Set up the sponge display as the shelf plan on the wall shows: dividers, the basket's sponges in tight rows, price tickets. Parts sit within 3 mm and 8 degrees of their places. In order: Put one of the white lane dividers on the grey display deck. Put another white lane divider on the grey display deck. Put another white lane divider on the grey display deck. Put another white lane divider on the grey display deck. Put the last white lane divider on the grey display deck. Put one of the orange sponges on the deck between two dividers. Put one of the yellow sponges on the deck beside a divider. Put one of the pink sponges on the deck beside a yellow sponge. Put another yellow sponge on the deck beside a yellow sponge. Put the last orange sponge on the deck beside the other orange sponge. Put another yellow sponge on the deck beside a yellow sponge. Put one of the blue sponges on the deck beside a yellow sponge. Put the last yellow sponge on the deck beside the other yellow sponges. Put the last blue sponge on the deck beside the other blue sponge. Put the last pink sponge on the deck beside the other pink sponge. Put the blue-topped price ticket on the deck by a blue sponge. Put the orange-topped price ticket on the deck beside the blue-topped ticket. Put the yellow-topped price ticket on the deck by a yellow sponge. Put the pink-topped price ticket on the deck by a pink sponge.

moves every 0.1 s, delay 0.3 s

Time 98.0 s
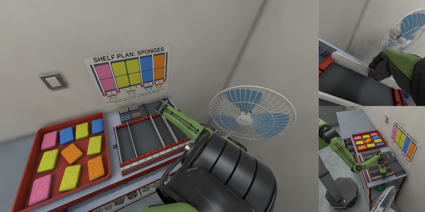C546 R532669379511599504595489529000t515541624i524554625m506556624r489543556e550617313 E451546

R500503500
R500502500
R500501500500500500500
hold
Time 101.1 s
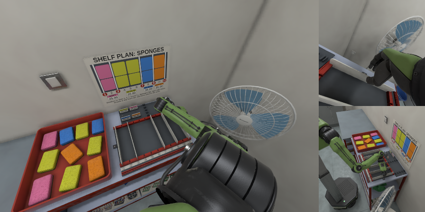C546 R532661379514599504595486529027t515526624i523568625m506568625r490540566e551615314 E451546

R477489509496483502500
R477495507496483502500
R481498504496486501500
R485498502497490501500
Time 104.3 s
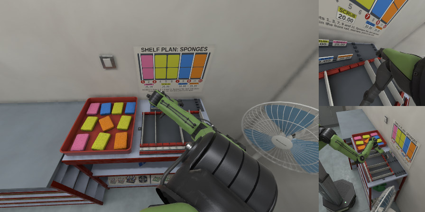C546 R517654386508600500578494563096t515464606i521629607m504630608r487631604e546615318 E451546

B473498580
B474498577
B476498572
B478498567
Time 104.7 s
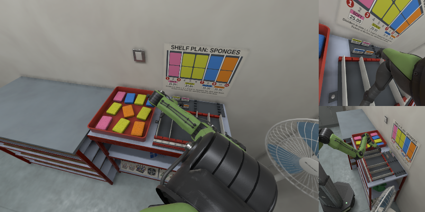C546 R517654386508600500578494563096t515464606i521629607m504630608r487631604e548615318 E451546

B480498560
B483499551
R500500500 B486499542
B488499534
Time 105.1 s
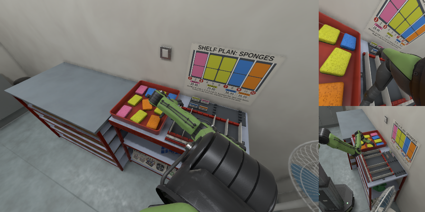C546 R517654386508600500578494563096t515464606i521629607m504630608r487631604e548615318 E451546

B491499525
R500500500 B495499514
R501500500
R501501501
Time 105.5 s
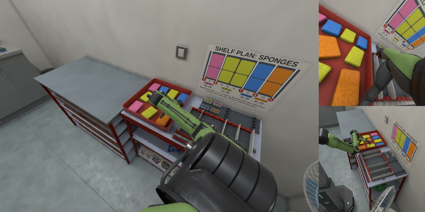C546 R517654386508600500578494563096t515464606i521629607m504630608r487631604e546615318 E451546

R500501501500500500500
hold
hold
R497498500499496500500t500502502i500498502m500497502r500498502 B500500500
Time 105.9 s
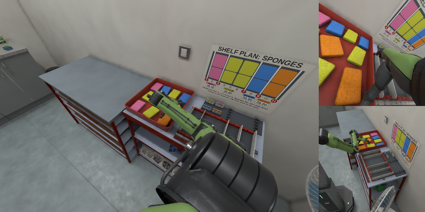C546 R517654386508600500578493563096t515464606i521629607m504630608r487631604e547615318 E451546

R493496501498492499500t500509508i500489509m500489509r500489509
R489496501497487499500t500512510i500488510m500488510r500488510
R486498501497483498500t500511508i500488509m500488509r500488509
R485502500496482498500t500508505i500494504m500495504r500495504
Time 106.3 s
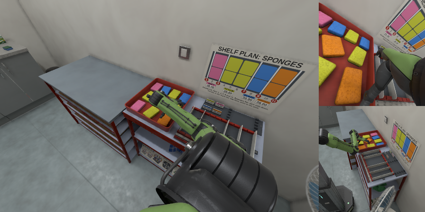C546 R516653386509600500575494566096t515465608i521628608m504629609r487630606e546615318 E451546

R486507498496483498500i500495503m500495503r500495503
R490510498498488499500t500503502
R495510499499493500500t500497499m500498501
R497507500t500499498i500495502m500497501
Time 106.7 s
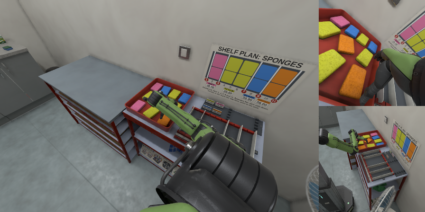C546 R512653387511599498560495580096t515477617i521616618m504616619r487617616e546615317 E451546

R498504500500498500500t500498499i501500500m500500501
Rt500502500i501500500m499500500
R499501499t500507503i500498501m500499500
Rt500502501i500501500m500500499
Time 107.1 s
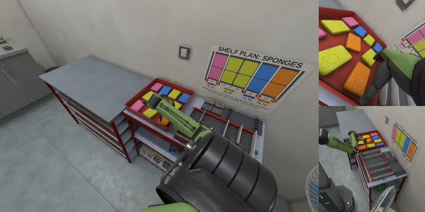C546 R509657386512599496550497587096t515478618i521611621m504613621r487614617e545617316 E451546

Rt500504502i500498501m500499501
R500500500500500500500t500498500i500503499m500501500
Ri500502499m500501500
Rt500498499
R498503502500500501500
R497508504501500502500
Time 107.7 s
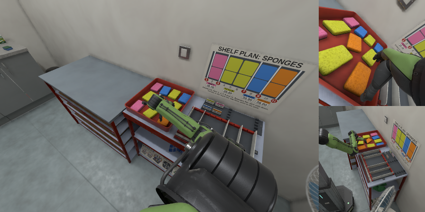C546 R509657386512599497549497587096t515482620i521611621m504613622r487614617e546617315 E451546

R496515504502500504500
R497521504502500505500
R498523502501500505500
R500521501501500504500
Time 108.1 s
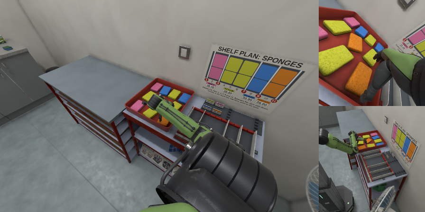C546 R508659387511599497549498587096t515481619i521613620m504614621r487614617e545617315 E451546

R501518500501499503500
R500515500501499503500
R500512500
R500508500
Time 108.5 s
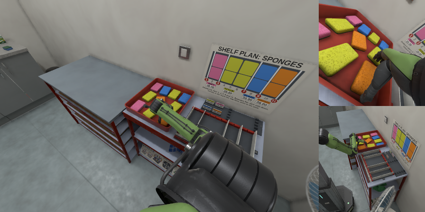C546 R507668388504600499549499587096t515480619i521613620m504614621r487614617e545619313 E451546

R500504499500500501500
R500501499
hold
Rt500504503i500495503m500496503r500496502
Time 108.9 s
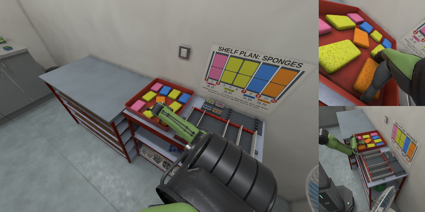C546 R507673388502600499548500588096t515481619i521613620m504614621r487614617e545620311 E451546

Rt500505503m500495503r500496503
R500499500500500500500t500507503i500494503m500494503r500496503
Rt500507503i500494503m500494502r500496503
Rt500506502i500497501m500499500r500493502
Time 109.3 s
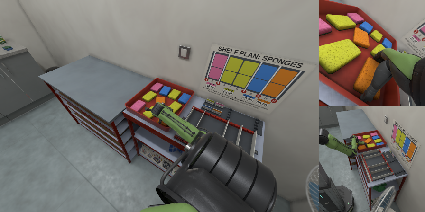C546 R507673388501600500548500588096t515481620i521613621m504613622r487613618e545620311 E451546

Rt500506502m500499500r500494501
Rt500506502i500498501m500499500r500495500
R500497500
R500491500500500499500
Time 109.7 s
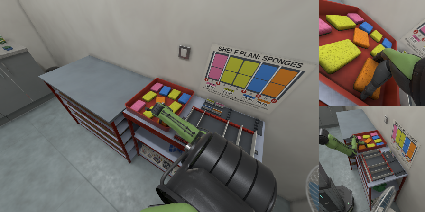C546 R507673388501600500548500588096t515486622i521606624m504607625r488607622e545620311 E451546

R499482501499501497500t500505502i500497501m500498501r500497500
R499473501499501495500
R499465500498500494500i500497501r500497500
R499461500498500494500t500504501m500498500
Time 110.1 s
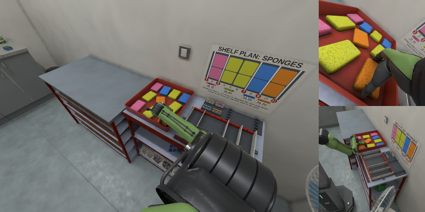C546 R507671388502600500548499588096t515489623i521606624m504607625r487604621e545620311 E451546

R499466500498501495500m500498500r500497500
R499475500498501497500m500498500r500497500
R500487500499500498500
Rr500497501
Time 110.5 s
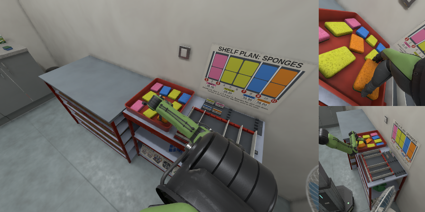C546 R507660388508600498549498587096t515491624i521604625m504605626r487602621e544617316 E451546

Rt500502501
hold
Rr500498500
B494500494
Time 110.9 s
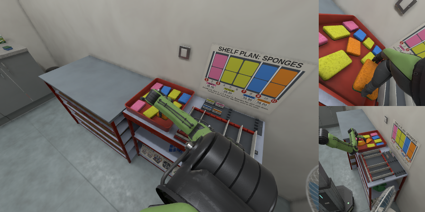C546 R507651388512599496549497587096t515491624i521603625m504604625r487600621e543616318 E451546

B484500484
R501499498 B472501472
R504498497 B461501460
B451502451
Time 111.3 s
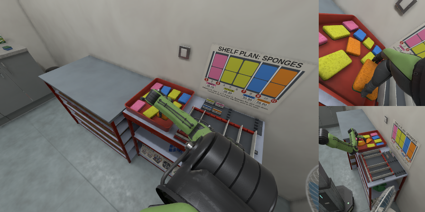C546 R507652388513599496549497587096t516491624i521603625m504604625r487599621e544616318 E451546

B443503443
B437504438
R501499499 B433504435
B432504434
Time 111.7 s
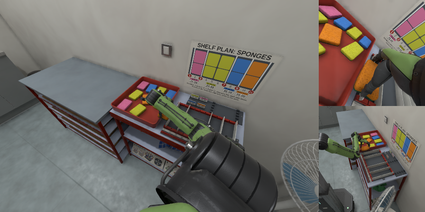C546 R507652388513599496549497587096t516491624i521603625m504604625r487599621e543616317 E451546

R501499498500501500500 B432504434
B435504437
R498499499500500500500 B440504442
B446503448
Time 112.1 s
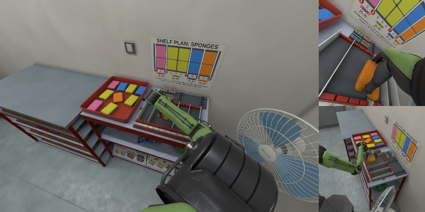C546 R507652388513599496549497587096t516491624i521603625m504604625r487599621e543616318 E451546

B455502458
B465502468
B476501477
R497501502 B488501490
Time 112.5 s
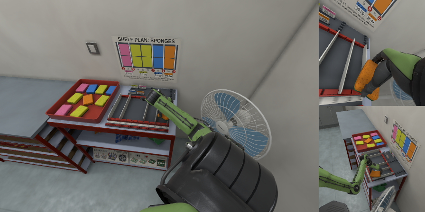C546 R507651388512599496550497587096t516491624i521603625m504604625r487599621e546616316 E451546

hold
hold
hold
hold
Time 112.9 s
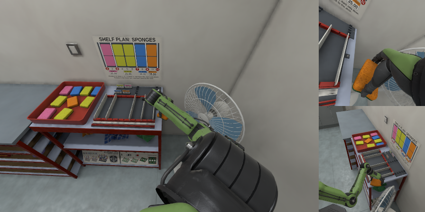C546 R506651388512599496550497587096t516491624i521603625m504604625r487599621e542616319 E451546

hold
hold
hold
R493499504500497501500
